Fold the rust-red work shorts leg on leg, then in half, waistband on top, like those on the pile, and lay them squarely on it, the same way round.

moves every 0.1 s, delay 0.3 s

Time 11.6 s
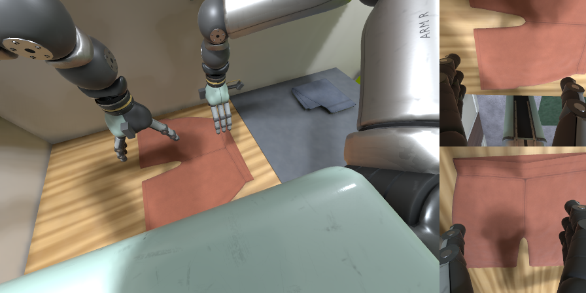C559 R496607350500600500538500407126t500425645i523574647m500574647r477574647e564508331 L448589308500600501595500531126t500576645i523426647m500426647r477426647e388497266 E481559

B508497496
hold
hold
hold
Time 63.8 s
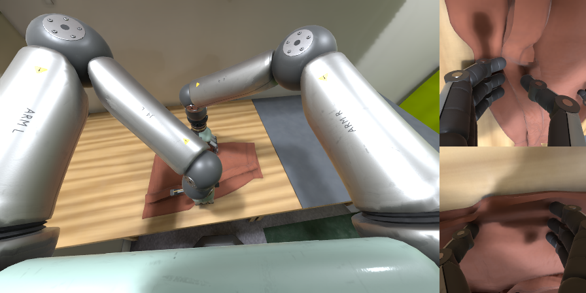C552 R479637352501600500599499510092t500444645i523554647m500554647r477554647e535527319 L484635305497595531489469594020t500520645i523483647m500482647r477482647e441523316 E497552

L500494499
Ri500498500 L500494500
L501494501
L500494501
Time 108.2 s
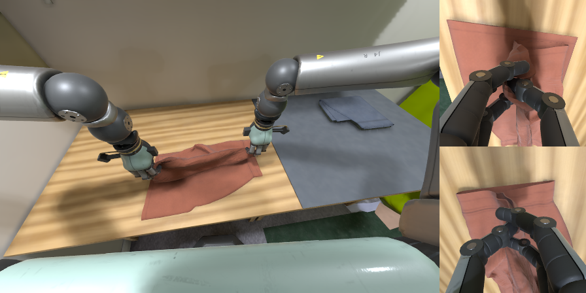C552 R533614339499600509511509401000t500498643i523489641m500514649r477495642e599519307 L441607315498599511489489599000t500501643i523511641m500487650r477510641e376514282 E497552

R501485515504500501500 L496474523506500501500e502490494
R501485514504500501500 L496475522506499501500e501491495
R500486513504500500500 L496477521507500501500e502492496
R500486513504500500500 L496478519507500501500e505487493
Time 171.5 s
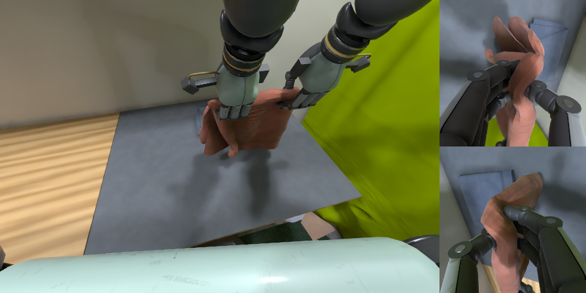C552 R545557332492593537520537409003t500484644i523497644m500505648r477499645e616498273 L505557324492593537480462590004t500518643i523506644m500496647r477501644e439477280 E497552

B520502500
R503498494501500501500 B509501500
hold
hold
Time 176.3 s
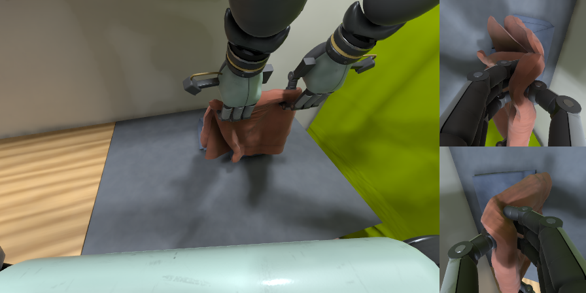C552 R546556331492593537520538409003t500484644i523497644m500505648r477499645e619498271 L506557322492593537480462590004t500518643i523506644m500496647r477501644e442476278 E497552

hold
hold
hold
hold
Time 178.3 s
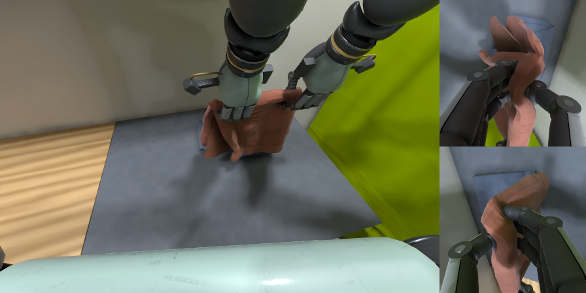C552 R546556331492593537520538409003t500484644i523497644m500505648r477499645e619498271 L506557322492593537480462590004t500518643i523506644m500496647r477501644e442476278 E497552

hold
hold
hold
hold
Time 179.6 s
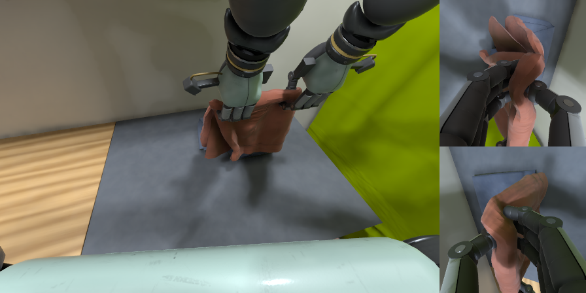C552 R546556331492593537520538409003t500484644i523497644m500505648r477499645e620498269 L506557322492593537480462590004t500518643i523506644m500496647r477501644e442475277 E497552

R506508486e501501500 L505507486499500500500e498502503
R505509490e500501501 L504509490e497503505
R503510492 L503510493499501500500e497504507
R502511495499500500500 L502512496499501500500e497505508
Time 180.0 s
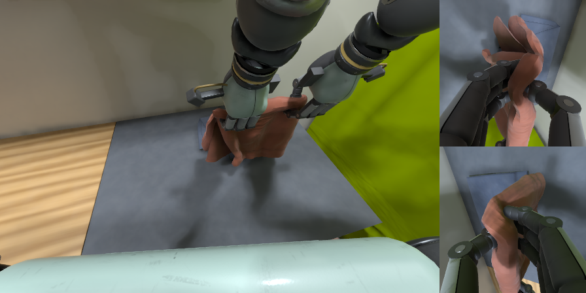C552 R548558324492593536519537409003t500484644i523497644m500505648r477499645e622499265 L508558315492593537480463591004t500518643i523506644m500496647r477501644e443474275 E497552

R501515501 L501515501
R500518506 L500518507
R499519510 L498518511
R498516512501500501500 L497515512501500500500
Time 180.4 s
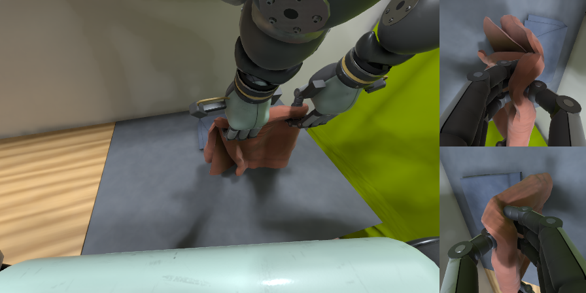C552 R549563321493593535520536409003t500484644i523497644m500505648r477499645e624501266 L509563313493593535481464591004t500518643i523506644m500496647r477501644e444476277 E497552

R498513514502500501500 L497513514502500500500
R498511516503500500500 L497511516502500501500
R497511518 L497511518502500501500
R497511520502501501500e487497517 L497511519
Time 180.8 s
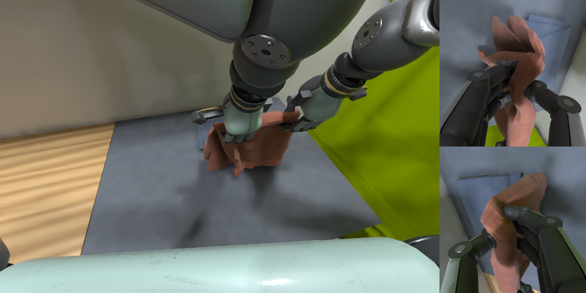C552 R548570326492593535520536409003t500484644i523497644m500505648r477499645e623503270 L508570318493593535481464591004t500518643i523506644m500496647r477501644e444479282 E497552

R497510520502501501500 L497510519502500500500
R497511519502500501500 L496510520
R497511520502500501500 L496511520502500501500e498507508
R497511521503500500500 L496511520502500501500e499507508
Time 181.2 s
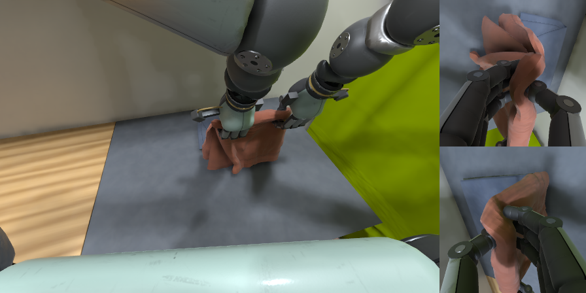C552 R546575335492592538519538410003t500484644i523497644m500505648r477499645e620503276 L506575326492592537481462590004t500518643i523506644m500496647r477501644e445482286 E497552

R497511520503500500500 L497511520503500500500e498508510
R496511520 L496511520502500500500e497509511
R496513521 L496512521e496511513
R496513521e487508521 L496513521e494516516
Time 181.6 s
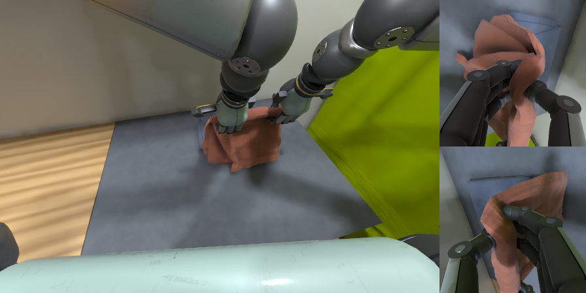C552 R544579344492591540519541411003t500484644i523497644m500505648r477499645e617504282 L504579336491591540481459589004t500518643i523506644m500496647r477501644e446484289 E497552

R497513521e486509521 L496514521500500500500e493517517
R497514521e485506520 L496514521e495515514
R497514521500500500500e483504519 L496513520500500500500
R497514519499500500500 L496513519499500500500t500482492
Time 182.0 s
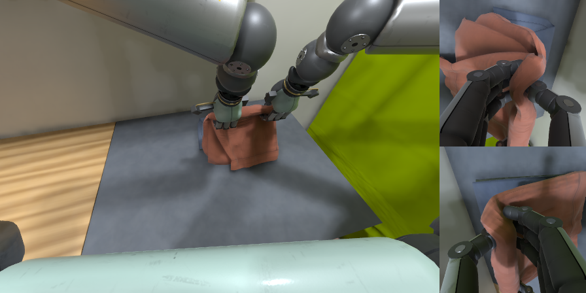C552 R542585354491591540519541411003t500484644i523497644m500505648r477499645e613507289 L502585345491591541481459589004t500518643i523506644m500496647r477501644e445490294 E497552

R497513518498500500500 L496513518498500499500
R497513518497500500500 L497514517497500499500
R498513517496500499500 L497513517496500499500
R498513516495500499500 L497513516495500499500
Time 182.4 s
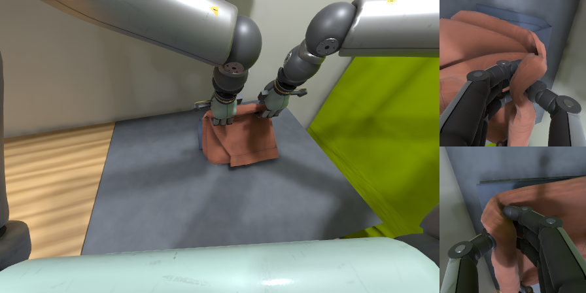C552 R540590363492592539519540410003t500484644i523497644m500505648r477499645e608509295 L500590355491592539481460590004t500518643i523506644m500496647r477501644e445494299 E497552

R498512515495500499500 L497513514495500499500m500514493r500508496
R498512514496501499500 L498512513495500499500
R498512513496501499500 L498511513495500499500
R499512513496500499500 L498511513496500499500
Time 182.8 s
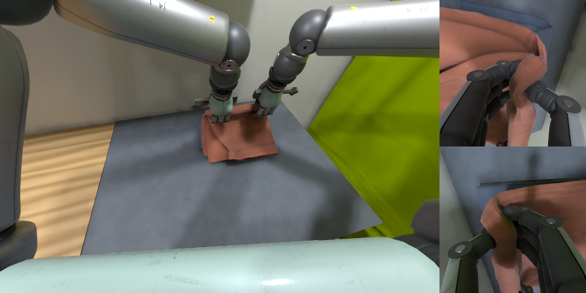C552 R539596371493595532520533408003t500484644i523497644m500505648r477499645e601511301 L498596362493594532480467592004t500518643i523506644m500496647r477501644e445500303 E497552

R499511512495500499500 L498511513495500498500
R498511512494500499500 L498511512494500498500
R498510511494500499500 L498510511494500499500
R499509511494500499500 L498510510494500499500
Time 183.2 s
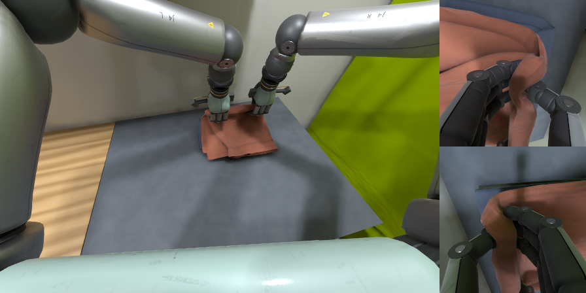C552 R538601376494596526520527406003t500484644i523497644m500505648r477499645e595513306 L497601367494596526480473594004t500518643i523506644m500496647r477501645e446504305 E497552

R500509510495500498500 L499508510495500498500
R500509509495500498500 L498508509495500499500
R499509509495500499500 L498508509494500499500
R499508509495500499500 L499508508494500499500
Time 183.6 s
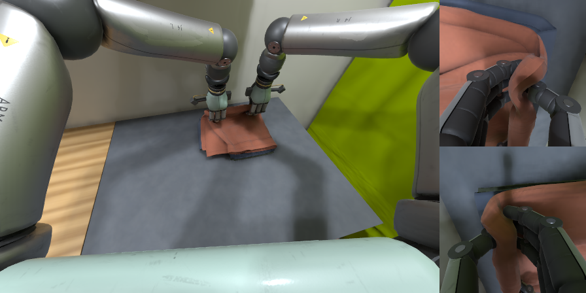C553 R536605382496599515521516403003t500484644i523497644m500505648r477499645e584516312 L496605373497599516479484597004t500518643i523506644m500496647r477501645e450511309 E497552

R500507508495500499500 L499507508495500499500
R500506507495500499500 L498506507495500499500e512523507
R500506506495500499500 L499506507495500499500
R500506505496500499500 L499506505496499499500
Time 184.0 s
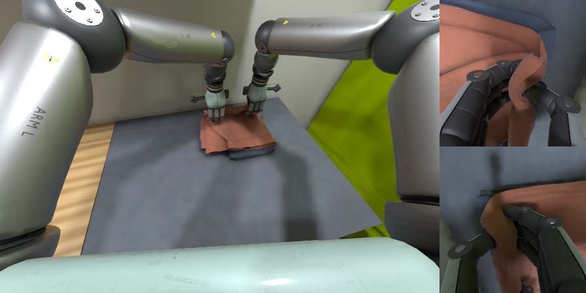C553 R536608386498600508521508403003t500484644i523497644m500505648r477499645e576519315 L495608377498600508479492598004t500518643i523506644m500496647r477501645e454515310 E497552

R501504502 L500503502
L500501499500500500500
hold
hold
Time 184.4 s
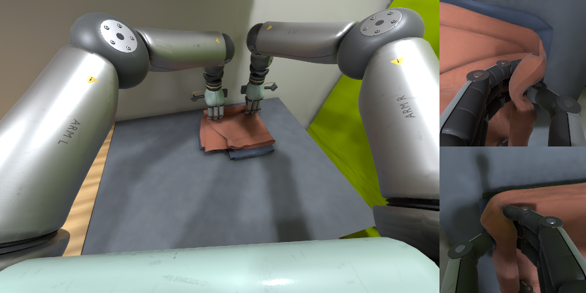C553 R535611389499600500521500402003t500484644i523498644m500505648r477499645e565523318 L495611381500600500479500598004t500518643i523506644m500496647r477501645e460523312 E497552

L500502499
hold
hold
hold
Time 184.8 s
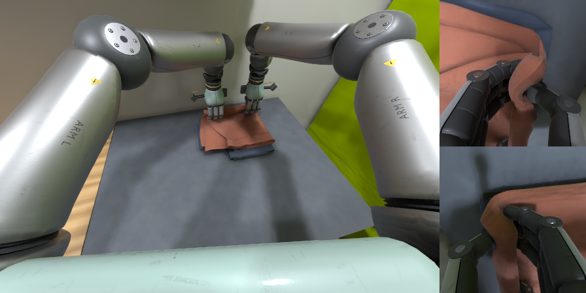C552 R535611389500600500521500402003t500484644i523498644m500505648r477499645e565523319 L495611381500600500479500598004t500518643i523506644m500496647r477501645e460523312 E497552

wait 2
Lt500519503
Lt500521503
Lt500520503
Lt500513502
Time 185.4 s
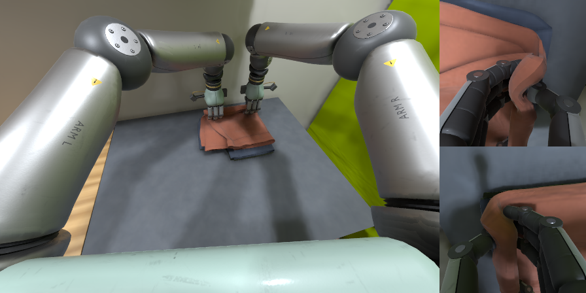C553 R535611389500600500521500402003t500484644i523498644m500505648r477499645e565523319 L495611381500600500479500598005t500521643i523506644m500497647r477502644e460523312 E497552

Lt500510502
Lt500508501
Lt500508501
Lt500507501
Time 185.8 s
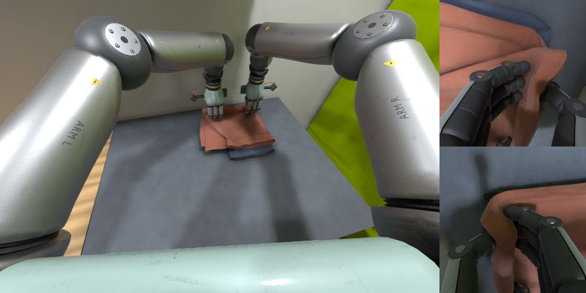C553 R535611389500600500521500402003t500484644i523498644m500505648r477499645e565523319 L495611381500600500479500598013t500540647i523512640m500509641r477508641e460523312 E497552

Lt500507501
Lt500507501
Lt500507500
Lt500507500
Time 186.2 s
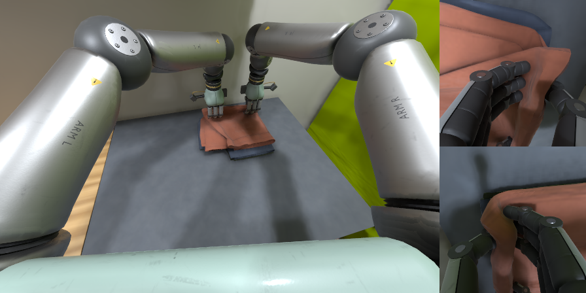C553 R535611389500600500521500402003t500484644i523498644m500505648r477499645e565523319 L495611381500600500479500598022t500550648i523512640m500509641r477509641e460523312 E497552

Lt500507500
Lt500506500
L501501497t500506500
L502501497t500507499
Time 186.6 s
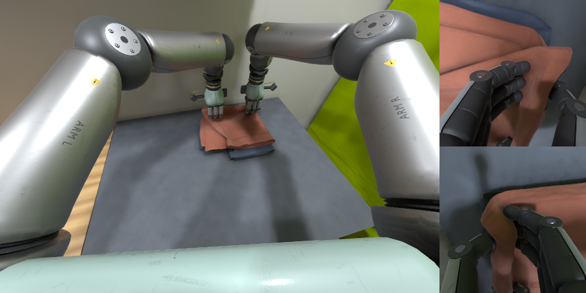C553 R535611389500600500521500402003t500484644i523498644m500505648r477499645e565523319 L495611381500600500479500598030t500558649i523512640m500510641r477509641e460523312 E497552

Lt500507499
L501501498t500507498
Lt500507498
Lt500507498
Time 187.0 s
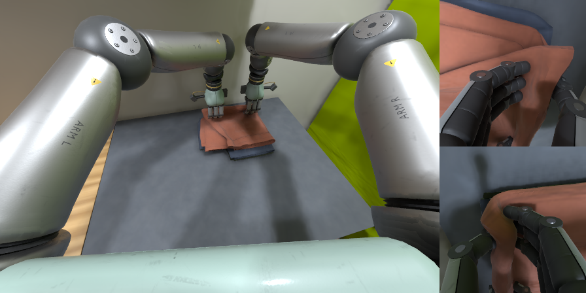C553 R535611389500600500521500402003t500484644i523498644m500505648r477499645e565523319 L495611381500600500479500598038t500566648i523512640m500510640r477509641e460523312 E497552

hold
Rt500505498 Lt500506498
Rt500482503 Lt500505498
Rt500479503
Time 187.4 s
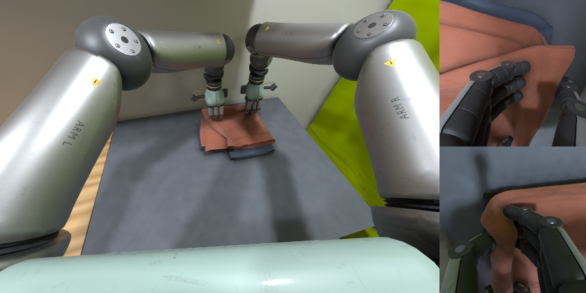C553 R535611389500600500521500402003t500484644i523498644m500505648r477499645e565523319 L495611381500600500479500598046t500573646i523512640m500510640r477509641e460523312 E497552

Rt500479502
Rt500483501
Rt500487501
Rt500490501
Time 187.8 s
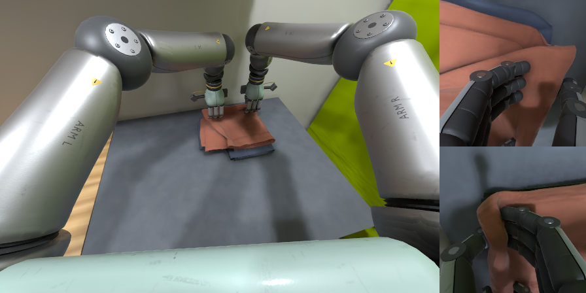C553 R535611389500600500521500402008t500466647i523493641m500492642r477493641e565523318 L495611381500600500479500598050t500578644i523512640m500510640r477509641e460523312 E497552

Rt500492501
Rt500493501
Rt500493501
Rt500493500
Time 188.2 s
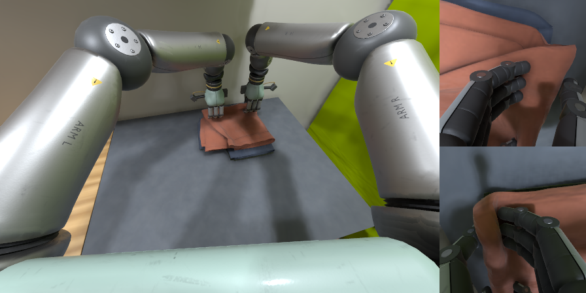C553 R535611389500600500521500402020t500452648i523492641m500490641r477492641e565523319 L495611381500600500479500598050t500578644i523512640m500510640r477509641e460523312 E497552

Rt500493500
Rt500492500
Rt500493500
Rt500493499
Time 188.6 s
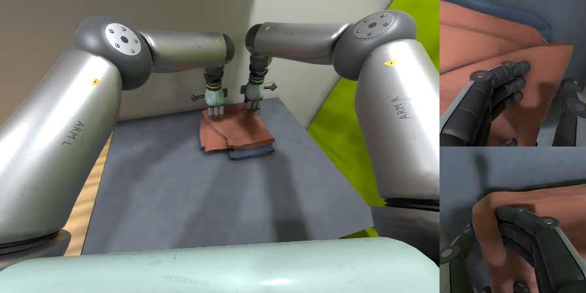C553 R535611389500600500521501402027t500445649i523492641m500490641r477492641e565523318 L495611381500600500479500598050t500578644i523512640m500510640r477509641e460523312 E497552

R502501497t500492498
R504502496t500492498
hold
Rt500494499
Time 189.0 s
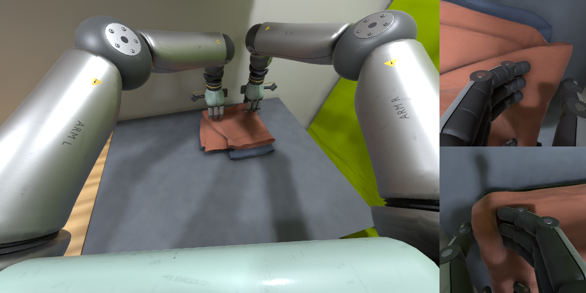C553 R535611389500600500521501402035t500437648i523492641m500489641r477492641e565523318 L495611381500600500479500598050t500578644i523512640m500510640r477509641e460523312 E497552

Rt500495498
Rt500494498
Rt500494498
hold
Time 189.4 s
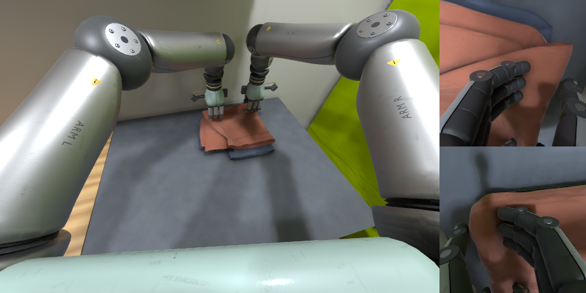C553 R535611389500600501521501402043t500428646i523492641m500489641r477492641e566523318 L495611381500600500479500598050t500578644i523512640m500510640r477509641e460523312 E497552

Rt500497499
R501499498 L500499498
R501497498 L500496498501500500500
R502494497501500500500 L501493497
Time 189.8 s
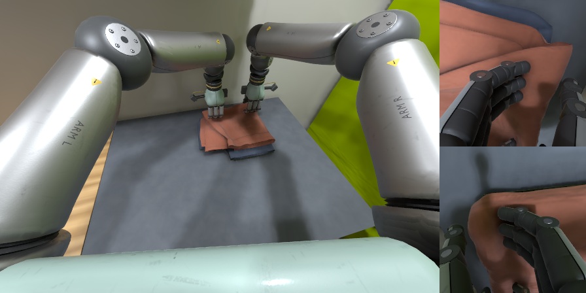C553 R535611389500600501521501402049t500422644i523492641m500489641r477492641e566523318 L495611381500600500479500598050t500578644i523512640m500510640r477509641e460523312 E497552

R502491497502500500500 L501491497502500501500
R502490497502500500500 L501489497502500501500
R502489497502501501500 L501489497502500501500
R501489497502501501500 L500489498503500500500
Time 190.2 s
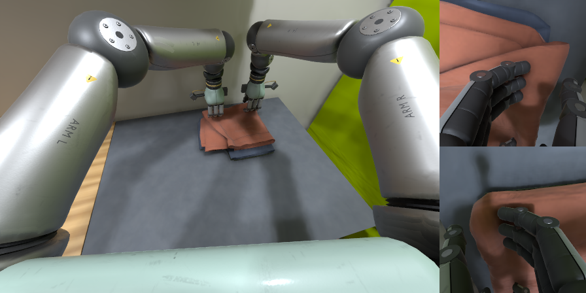C553 R535609389500600501521501402050t500421644i523492641m500489641r477492641e566522318 L495609380500600501479499598050t500578644i523512640m500510640r477509641e459522312 E497552

R501489497503500501500 L500488498503500500500
R501489498 L500489498502500501500
R502490498502500500500 L501490498502500501500
R502492498 L501492498
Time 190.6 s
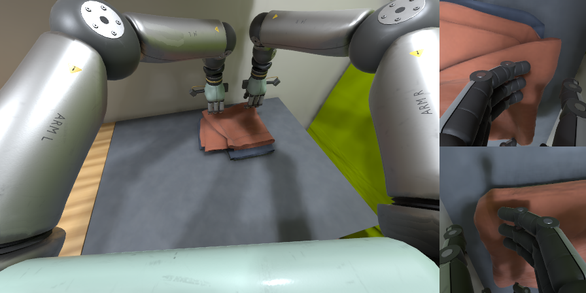C553 R535603389499600506521506402050t500421644i523492641m500489641r477492641e570518316 L495603380499600506479494598050t500578644i523512640m500510640r477509641e457517310 E497552

R501494497501500500500 L500494498501500500500
hold
hold
hold
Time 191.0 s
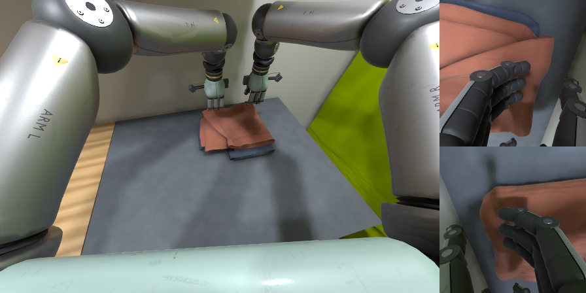C553 R535599389499600508521508403050t500421644i523492641m500489641r477492641e571515315 L495599380498600508479492598050t500578644i523512640m500510640r477509641e456514309 E497552

R502501500
R502501501
R502502503499500500500
R503503504498500500500
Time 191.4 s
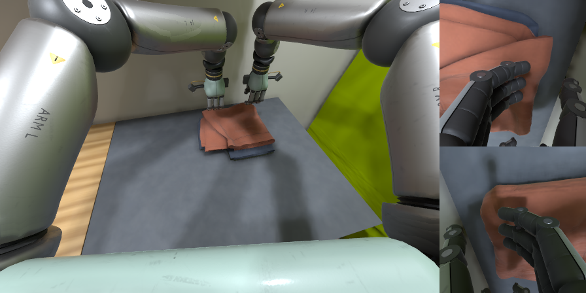C553 R535599389499600508521508402050t500421644i523492641m500489641r477492641e571515315 L495599380498600508479492597050t500578644i523512640m500510640r477509641e456514309 E497552

R503503505497500500500
R503504505497500500500
R503506505497500499500
R503506504498500499500
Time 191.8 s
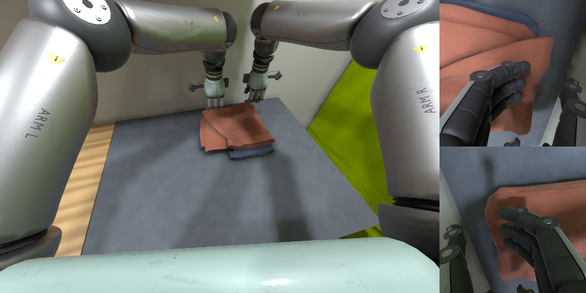C553 R536600392499600505521505402050t500421644i523492641m500489641r477492641e565517316 L495599380498600508479492597050t500578644i523512640m500510640r477509641e456514309 E497552

R502507503498500500500
R503508501498500500500 L501500498
R502509500
R502511498
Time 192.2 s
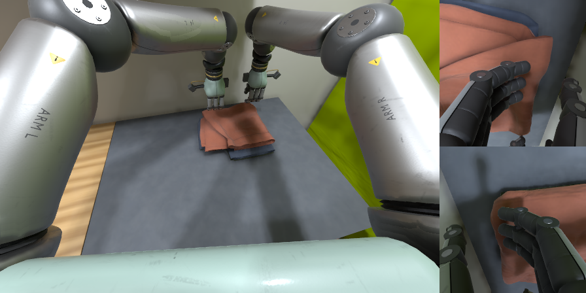C553 R537602395500600501521501402050t500421644i523491641m500489641r477492641e556523319 L495599380499600508479492597050t500578644i523512640m500510640r477509641e456514309 E497552

R502513497
R503514497
R503515497
R502514497
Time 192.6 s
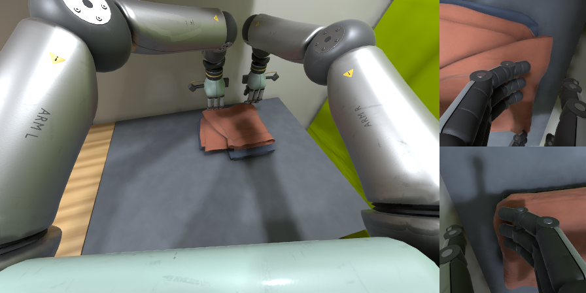C553 R536606397500600500521500402050t500421644i523491641m500489641r477492641e553526320 L495599380499600508479492597050t500578644i523512640m500510640r477509641e456514309 E497552

R502513496
R502511496
R502509495
R502508495
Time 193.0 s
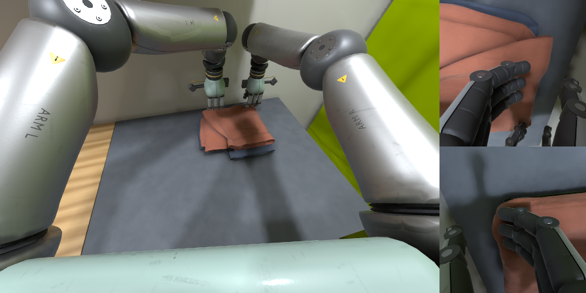C553 R537611397500600500521500402049t500421644i523491641m500489640r477492641e553530320 L495599380499600508479492597050t500578644i523512640m500510640r477509641e456514309 E497552

hold
hold
hold
hold
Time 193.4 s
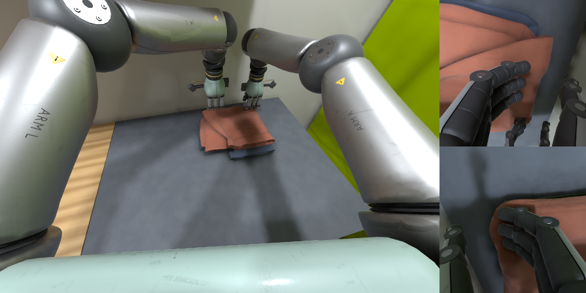C553 R537613398500600500521500402049t500421644i523491641m500488640r477492641e553531321 L495599380499600508479492597050t500578644i523512640m500510640r477509641e456514309 E497552

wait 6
R502503496
R502505496
R501506495
R502506495
R502505495
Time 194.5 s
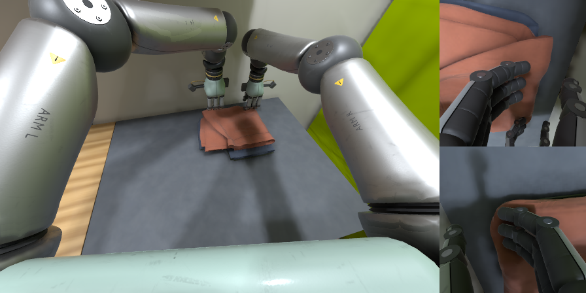C553 R537614398500600500521500402049t500421644i523491641m500488640r477492641e553532321 L495599380499600508479492597050t500578644i523512640m500510640r477509641e456514309 E497552

R502505495
R502505495
R502505495
hold
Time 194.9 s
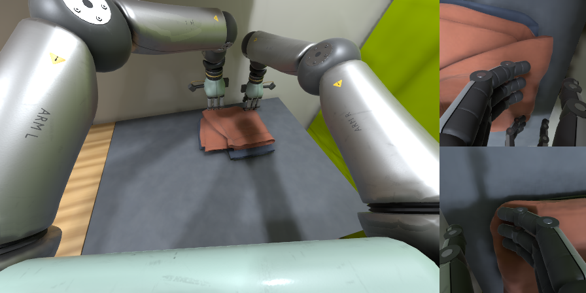C553 R536615398500600500521500402049t500421644i523491641m500488640r477491641e553532321 L495599380499600508479492597050t500578644i523512640m500510640r477509641e456514309 E497552

hold
hold
R502499494
R502496494
R503493495501501500500
